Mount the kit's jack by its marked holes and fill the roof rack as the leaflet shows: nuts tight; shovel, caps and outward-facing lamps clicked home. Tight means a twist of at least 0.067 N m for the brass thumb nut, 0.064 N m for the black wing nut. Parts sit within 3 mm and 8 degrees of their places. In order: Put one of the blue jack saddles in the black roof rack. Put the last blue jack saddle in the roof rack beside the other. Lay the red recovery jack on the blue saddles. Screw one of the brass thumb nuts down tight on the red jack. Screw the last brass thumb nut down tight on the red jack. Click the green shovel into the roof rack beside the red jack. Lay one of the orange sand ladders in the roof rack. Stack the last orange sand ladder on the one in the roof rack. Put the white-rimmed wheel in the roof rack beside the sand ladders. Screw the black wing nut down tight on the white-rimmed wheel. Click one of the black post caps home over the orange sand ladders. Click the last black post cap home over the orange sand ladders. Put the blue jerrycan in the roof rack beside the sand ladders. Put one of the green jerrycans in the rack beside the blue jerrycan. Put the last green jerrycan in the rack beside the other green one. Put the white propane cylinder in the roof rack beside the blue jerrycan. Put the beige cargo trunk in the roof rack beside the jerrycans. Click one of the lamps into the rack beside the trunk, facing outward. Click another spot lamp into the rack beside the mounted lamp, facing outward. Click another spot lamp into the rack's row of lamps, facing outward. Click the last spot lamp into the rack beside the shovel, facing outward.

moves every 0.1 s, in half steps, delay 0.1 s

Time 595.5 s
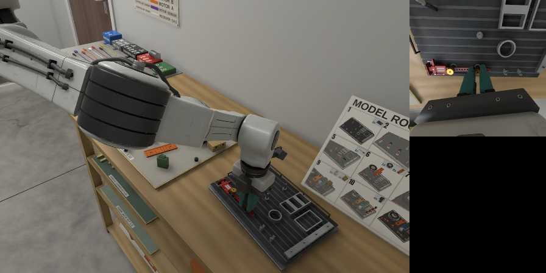C536 R531649377500600500570500428014e474546330

R500500500500604500500
R499500502500614500500e500498500
R499500502500620500500
R499500502500620500500e498502499
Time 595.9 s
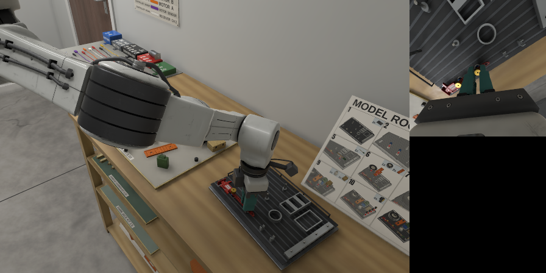C536 R531649377500600500500500400014e474546330

R499500502500620500500
R499500502500620500500e498502499
R499500502500620500500
R499500502500620500500e498504499
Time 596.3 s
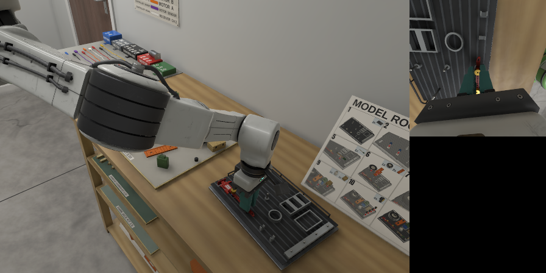C536 R531649377500600500424500436014e474546330

R499500502500620500500
R499500502501620498500e497508495
R499500502501620498500
R499500502500620500500e495510496
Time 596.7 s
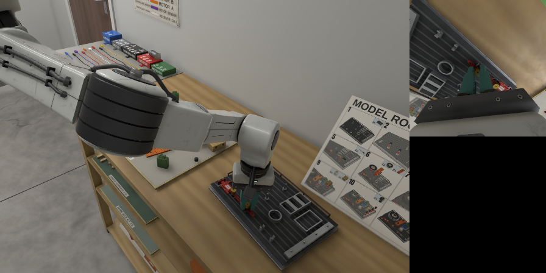C536 R531649377500600500401500517014e473548329

R499500502500620500500
R499500502500620500500e497508497
R500500500501620498500
R500500500501620498500e495506496
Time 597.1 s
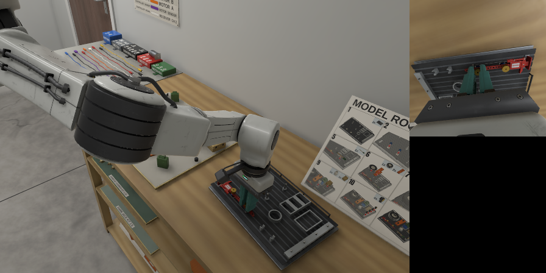C536 R530649377500600499450501586014e473550328

R500500500500622500500
R500500500500622500500e497508497
R500500500501620498500
R500500500501620498500e495514493
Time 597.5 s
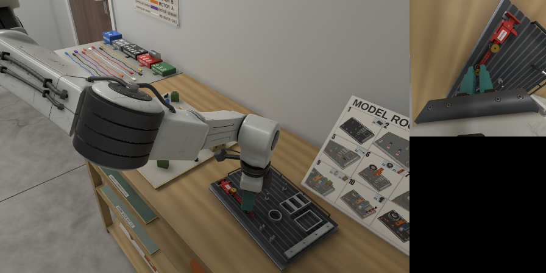C536 R530649377500600499535501594014e472552327

R500500500500620500500
R500500500500620500500e497512497
R500500500500620500500
R500500500500616500510
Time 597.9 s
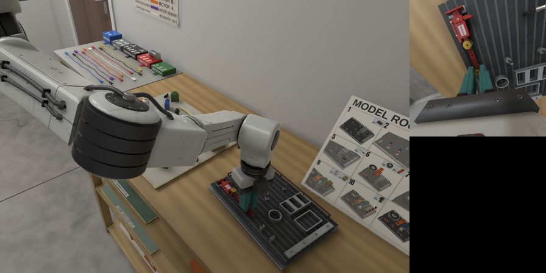C536 R531649377500600500594500534014e471555326

R500500500500596500508e493516496
R500500500501570498500
R500500500500538500500
R497500500500514500500
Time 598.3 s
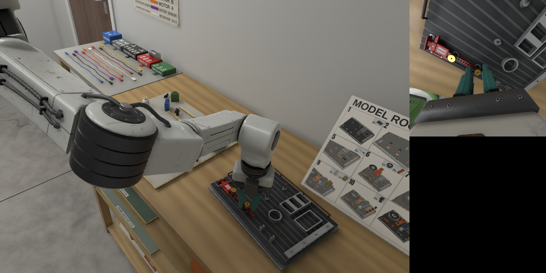C536 R531649377500600500596500473024e470558326

hold
R500498500
hold
hold
hold
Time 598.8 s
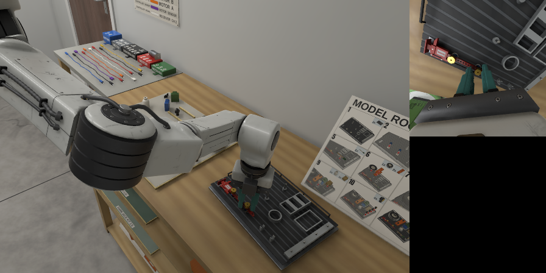C536 R530649377500600500595500470022e470558325

R500500500500462500500e504488501
R500500500500420500500
R500498500500396500500e505486504
R500498500500386500500
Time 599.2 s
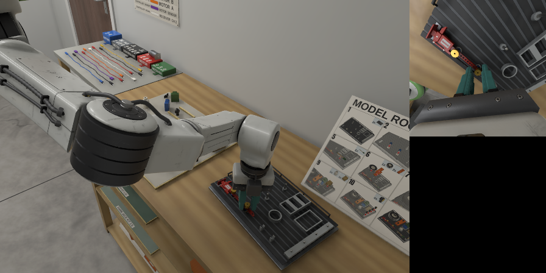C536 R531649377500600500600500507022e470557326

R500500500500380500500e506482505
R498502499500380500500
R500498500500380500500e506482505
R500498500500380500500
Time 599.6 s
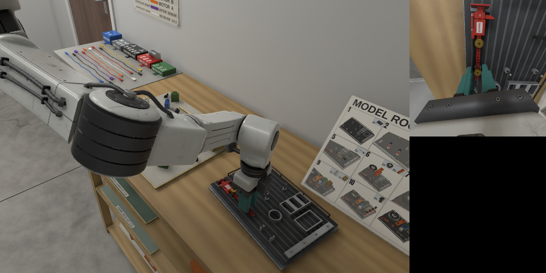C536 R530649377500600500560500580022e471554327

R500498500500380500500
R498500499500380500500e506486505
R500500500500380500500
R500500500500380500500
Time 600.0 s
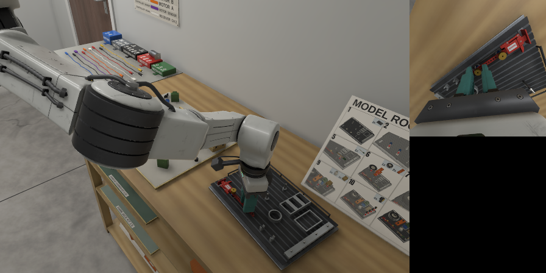C536 R530649377500600500477500597022e472551327

R500500500500380500500e505490504
R500498500500378500500
R500498500499378502500e505486507
R500498500500380500500
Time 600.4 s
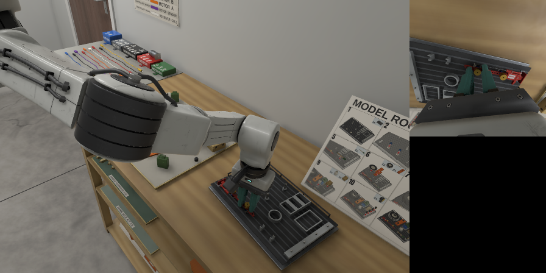C536 R530649377500600500410500544022e473549328

R500500500500380500500
R497502500500380500500e503494503
R500498500500380500500
R500498500500380500500e505488504
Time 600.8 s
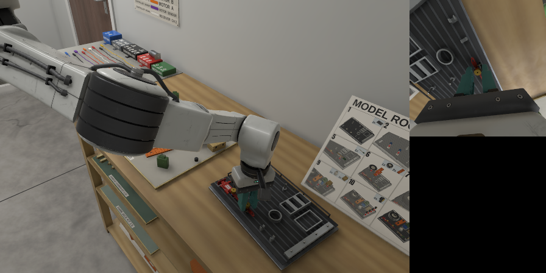C536 R530650377500600500408500460022e474548329

R500496500500380500500
R500500500500380500500
R500500500500380500500e502494501
R500500500500380500500
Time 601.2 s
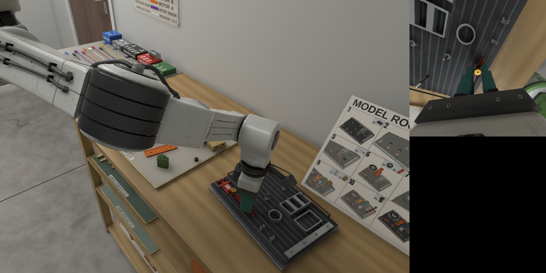C536 R530649377500600500472500404022e474546330

R500498500500380500500e502494501
R498500499500384500478e500496500
R500498500500404500500
R500500500500430500500
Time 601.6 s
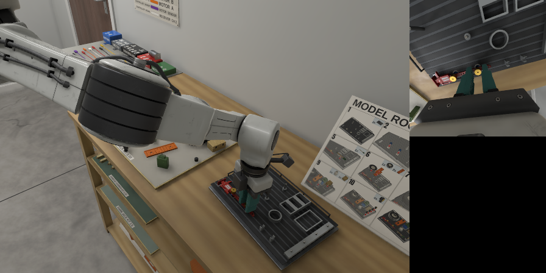C536 R530649377500600500553500415022e474545330

R500500500500462500500
R498500499500486500500
hold
hold
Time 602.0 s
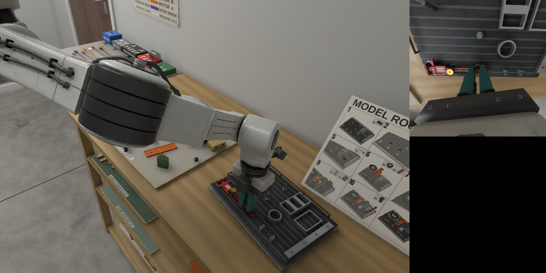C536 R531649377500600500572500430013e474545330

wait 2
R500500500502538501500e503496503
R500500500502580501500
R500500500500606500500e498500499
R500500500500614500500
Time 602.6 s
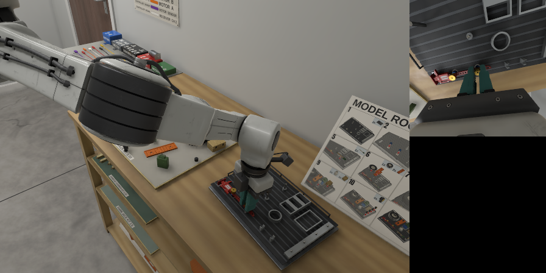C536 R531649377500600500542500409013e475545330

R499500502500618500500e500506497
R499500502500620500500
R499500502500620500500e500500497
R500500500500620500500
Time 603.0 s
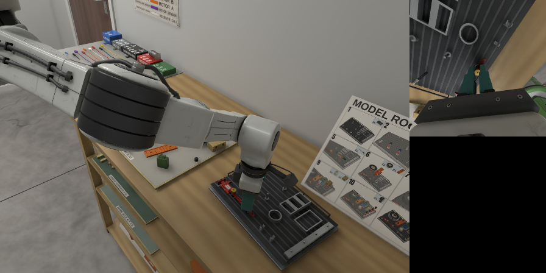C536 R531649377500600500458500409013e474546330

R499500502500620500500
R499500502500620500500e500506497
R499500502500620500500
R499500502500620500500
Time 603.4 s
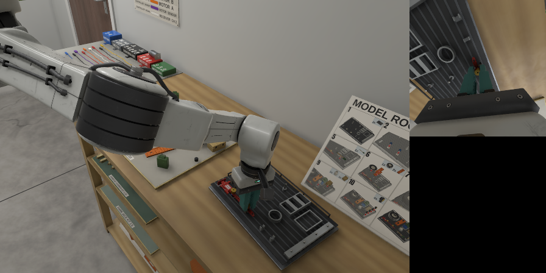C536 R531649377500600500404500474013e474547329

R499500502500620500500e500504500
R500500500500620500500
R500500500500620500500
R500500500500622500500e497510497
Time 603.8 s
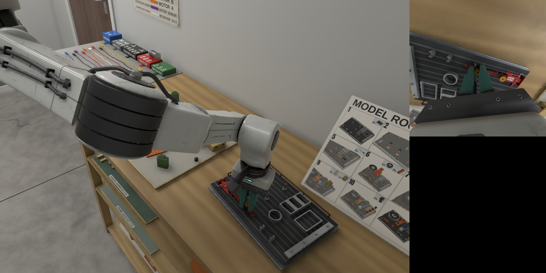C536 R531649377500600500418500557013e473548329

R500500500500622500500
R500500500500620500500e497508497
R500500500500620500500
R500500500500620500500e495510496
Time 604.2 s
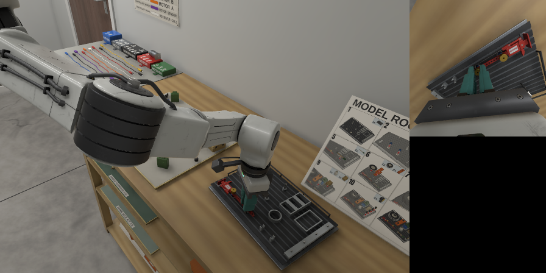C536 R530649377500600500491500600013e472551328

R500500500500620500500
R500500500498620499500e495512496
R500500500498620499500
R500500500500620500500e495514496
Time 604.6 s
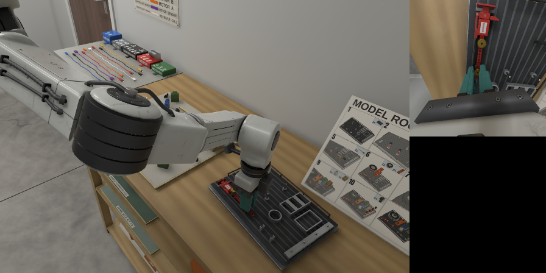C536 R531649377500600500571500571013e472553327

R500500500501620498500
R500500500500618500510e494512495
R500500500500596500509
R500500500500570500500
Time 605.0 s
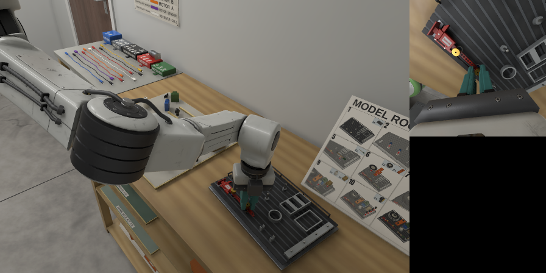C536 R531649377499600500600501494013e470557326

R500500500500538500500
hold
R499500502500502500500
hold
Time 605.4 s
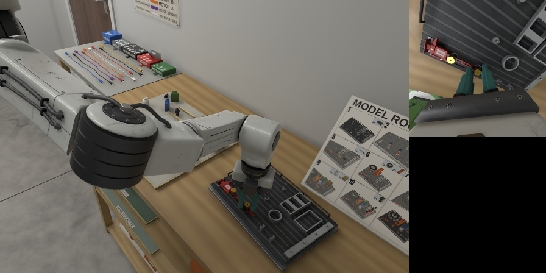C536 R531650377499600500595501470022e470558326

hold
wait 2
R500498500500460500500e502490501
R500498500500420500500
R500500500500396500500e507484504
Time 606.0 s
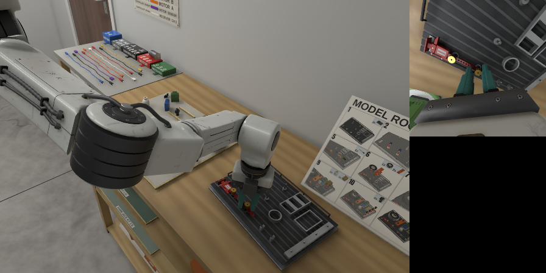C536 R530649377499600500598501480022e470558326

R500500500500386500500e506482502
R500498500500382500500
R500496497500380500500e505482504
R498500499500380500500
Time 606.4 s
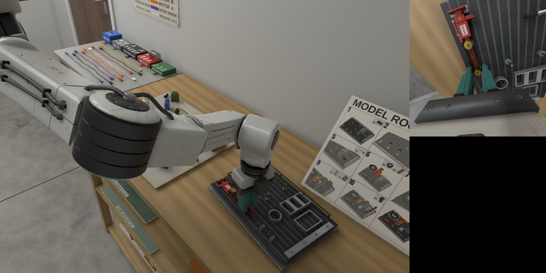C536 R531649377500600500582500557022e471555327

R500498500500380500500e505486504
R499502502502380501500e506486505
R500500500502380501500
R501498498500380500500e503488505
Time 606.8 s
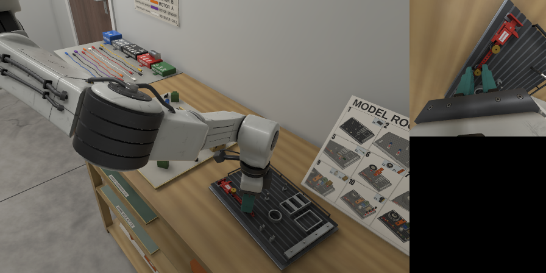C536 R530650377500600500510500600022e472551327

R500498500500380500500
R500500500500380500500
R498502499500380500500e506490505
R500498500500378500500
